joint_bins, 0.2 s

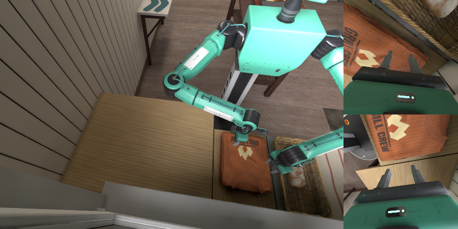R joints 80 36 -90 110 81 -87 -17, 521 -120 1028, -1 0 -100, 100 2 -1, 58. L joints 74 28 -95 88 76 -77 -3, 607 107 917, 0 0 -100, 91 42 0, 46. Torso joints 759. Base. Camera 923 -382 1871, -50 -10 -86, -17 98 -1

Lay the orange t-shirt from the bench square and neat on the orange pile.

132 127 125 128 129 131 129 155 134 131 130 140 132 121 121 130 128 128 128 128
